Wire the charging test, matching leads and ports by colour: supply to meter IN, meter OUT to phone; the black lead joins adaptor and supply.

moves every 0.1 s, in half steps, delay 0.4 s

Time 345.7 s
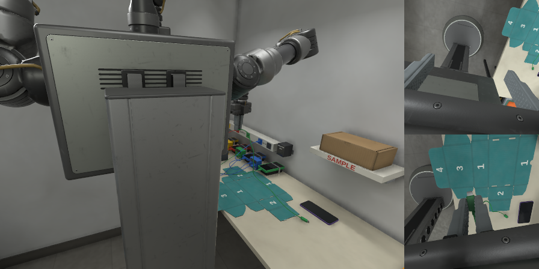C519 R545572489500600500583500555011e595478464 L460505428500600500591500542110e407418385

hold
hold
hold
hold
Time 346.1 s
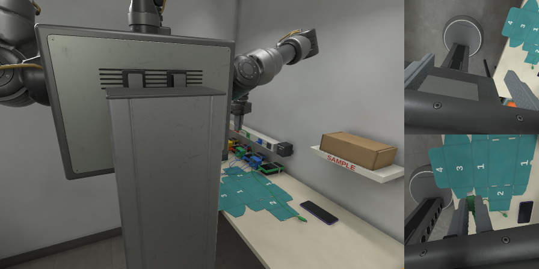C519 R545572489500600500583500555011e595478464 L460505428500600500591500542110e407418385

hold
hold
hold
hold
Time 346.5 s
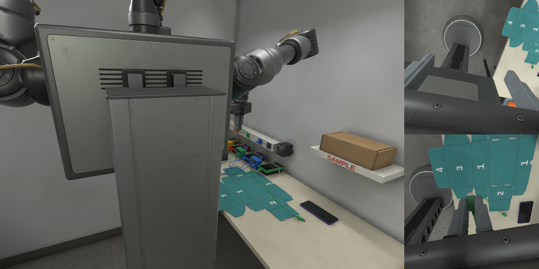C519 R545572489500600500583500555011e595478464 L461505428500600500591500542110e407418385

hold
hold
hold
hold
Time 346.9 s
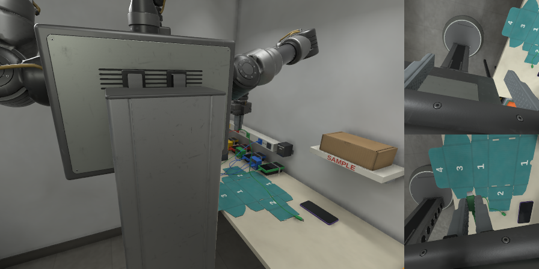C519 R545572489500600500583500555011e595478464 L460505428500600500591500542110e407418385

hold
hold
hold
hold
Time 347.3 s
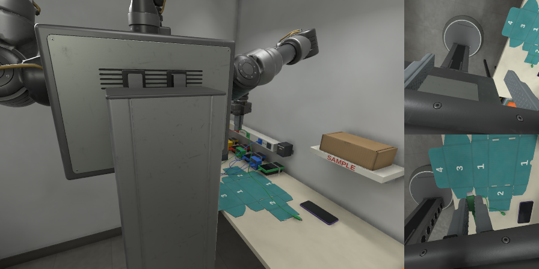C519 R545572489500600500583500555011e595478464 L461505428500600500591500542110e407418385

hold
hold
hold
hold
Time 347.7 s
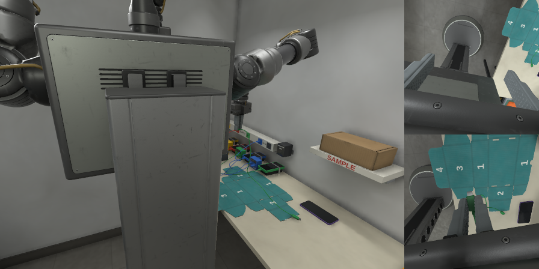C519 R545572489500600500583500555011e595478464 L461505428500600500591500542110e407418385

hold
hold
hold
hold
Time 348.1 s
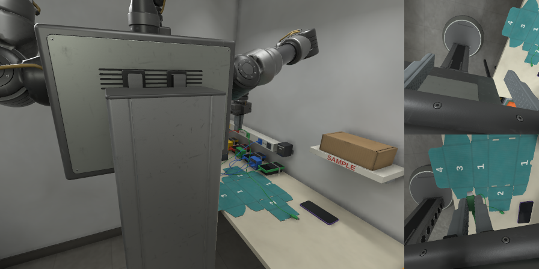C519 R545572489500600500583500555011e595478464 L460505428500600500591500542110e407418385

hold
hold
hold
B506500500
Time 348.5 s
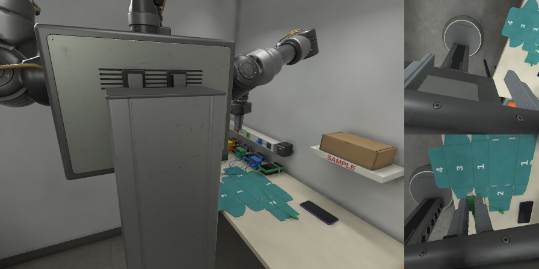C519 R545572489500600500583500555011e595478464 L461505428500600500591500542110e407418385

B515500500
B525500501
B535500502
B544500502
B552500503
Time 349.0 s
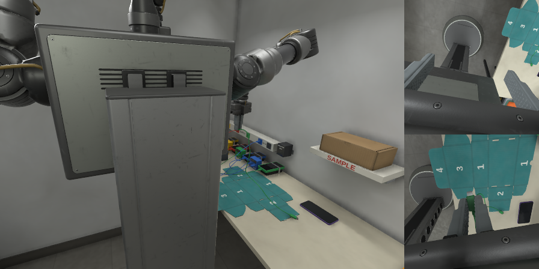C519 R545572490500600500583500555011e595478465 L460505428500600500591500542110e407418385

B558500503
B563500503
B566500503
B569500503
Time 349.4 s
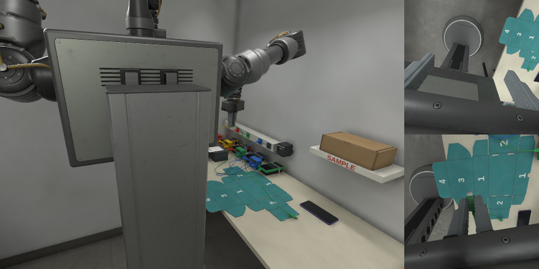C519 R538572504500600500583500556011e589478478 L453505443500600500591500542110e401418397

B571500503
B570500503
B569500503
B565500503
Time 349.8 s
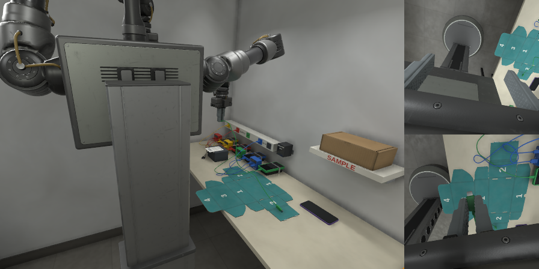C519 R525572530500600500583500556011e577478502 L441505467500600500590500543110e390418420

B559500503
B553500503
B546500502
B537500501
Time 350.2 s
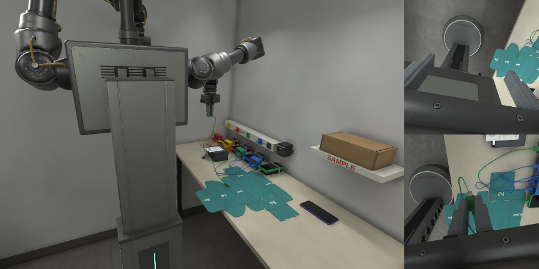C519 R511572557500600500582500557011e563478530 L428505495500600500590500543110e377418447

B527500501
B518500501
hold
hold
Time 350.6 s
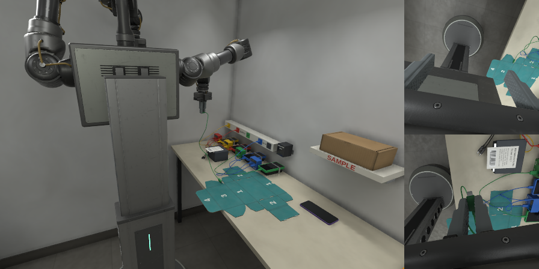C519 R501573577500600500582500558011e553478552 L418505514500600500590500544110e367418467

hold
hold
hold
hold
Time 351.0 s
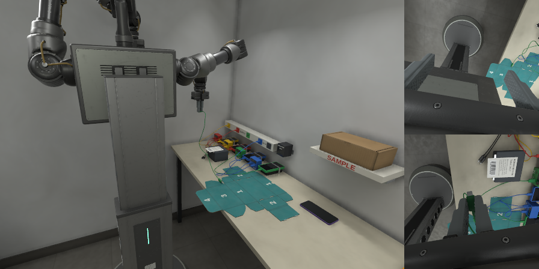C519 R498573583500600500582500558011e548478560 L415505520500600500590500544110e363418474

hold
hold
R500498496
hold
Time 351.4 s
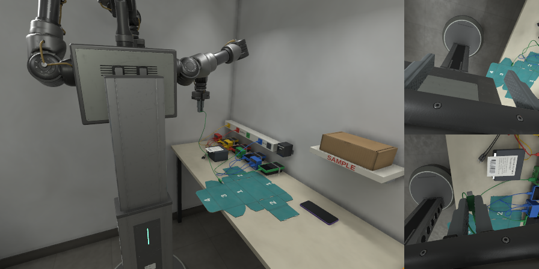C519 R498572582500600500582500558011e549478559 L415505519500600500590500544110e363418474

hold
hold
R514514500500502500500
R535530496500506500500
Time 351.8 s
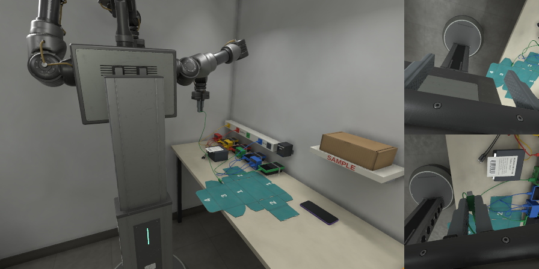C519 R498572582500600500582500558011e549478559 L415505519500600500590500544110e363418474

R567554491500514500500e544550465
R590570488500518500500e556558448
R596578487500518500500e548542447
R588576488500516500500e526506463
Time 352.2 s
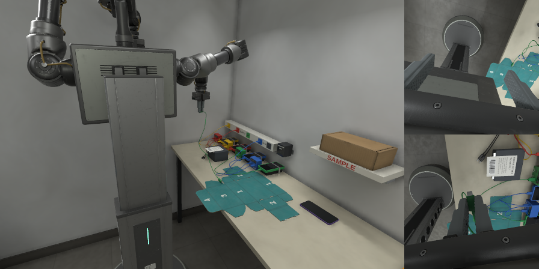C519 R500574582500600500582500557011e550479559 L415505519500600500590500544110e363418474

R587574492502518498500e511480475
R595580492502522498500e508488481
R599590497506532501500
R600600509514546504500
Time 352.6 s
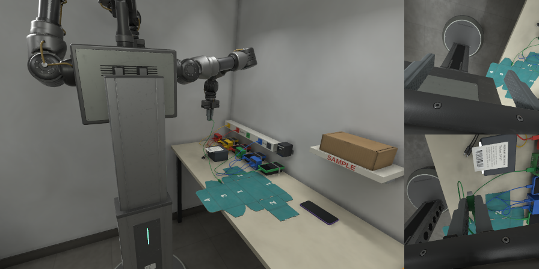C519 R516587580499600500588501548011e559490550 L416505519500600500590500544110e363418474

R598606523522560502500
R593610534528570501500
R588612542532578500500
R581610547531580495500
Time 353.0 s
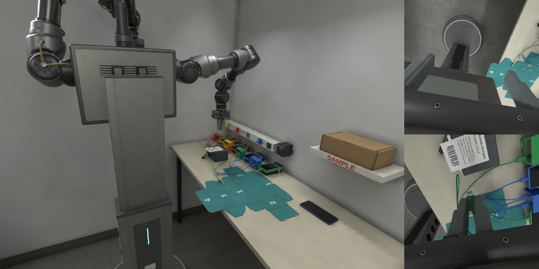C519 R532602580499600501594500535011e562488546 L415505519500600500590500544110e363418474

R571610552525582493500
R552610560517586492500
R531602562509590495500
R514584554502590498500
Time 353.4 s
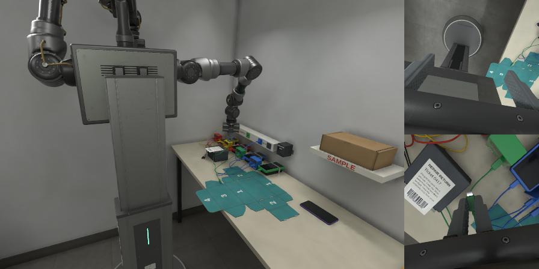C519 R553626587503598520599500484011e564501545 L416505519500600500590500544110e363418474

R502562540500582500500
R493540525500564498500
R491520513500542498500
hold
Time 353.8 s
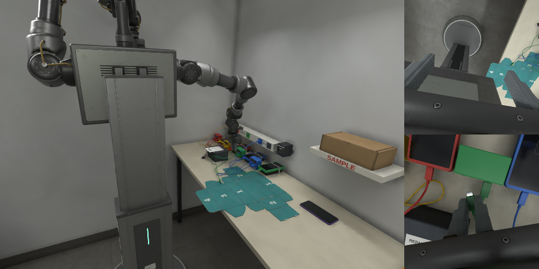C519 R562644597518595524579500439011e562528545 L415505519500600500590500544110e363418474

hold
hold
hold
R502502500
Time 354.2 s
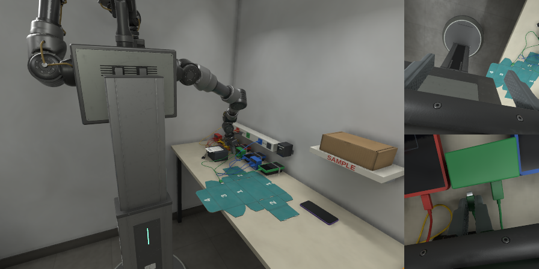C519 R562654604528595513543500410011e553545549 L415505519500600500590500544110e363418474

R506502499
R510500499
R516500500502502500500
R518500504
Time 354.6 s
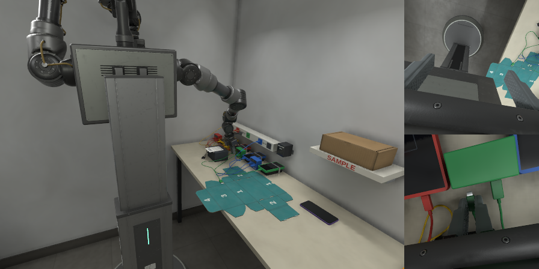C519 R562654603528595513543500410011e552546549 L416505519500600500590500544110e363418474

R517500506
R517502508500500498500
R519502510502500496500
hold
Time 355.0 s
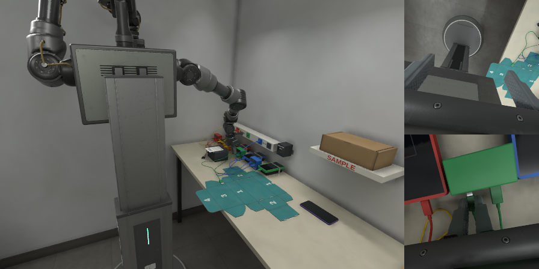C519 R564654603528595513542500409011e552546549 L415505519500600500590500544110e363418474

R515502510502500496500
hold
hold
hold
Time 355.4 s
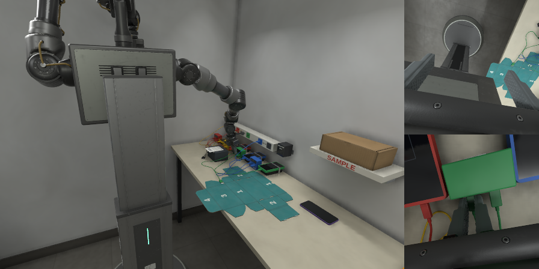C519 R565654604528595513542500409011e552546549 L415505519500600500590500544110e363418474

R513502508
hold
R515502508
R517502510
hold
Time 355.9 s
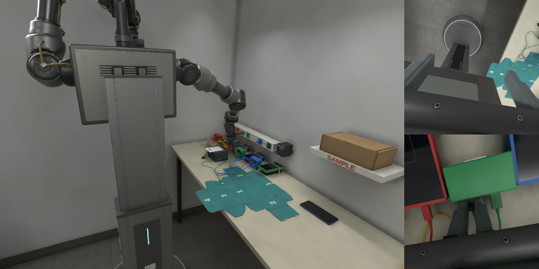C519 R566654604528595513542500409011e552546549 L415505519500600500590500544110e363418474

hold
hold
R515502510
R513502508
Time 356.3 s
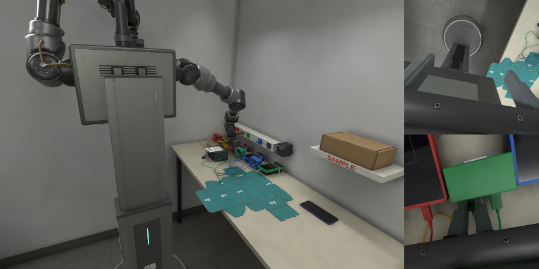C519 R566654604528595513542500409011e552546549 L415505519500600500590500544110e363418474

R508500505502500498500
R502500502502500500500
R500500502
R498500500500500502500
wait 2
